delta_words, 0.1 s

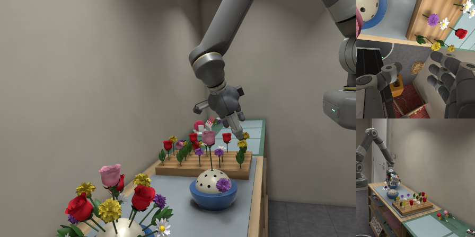R 186 185 844, 37 81 46, -3 -48 87, 57, tips 0 -41 176, 30 39 178, 0 39 179, -30 39 178. Base. Camera 426, -1 16 99, 100 9 0

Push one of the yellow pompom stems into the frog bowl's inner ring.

R right 17 down 12 away 55 tipnear 9 ccw 3 tipright 2 open 1t500500500i500499500m500501500r500500500 B500500500
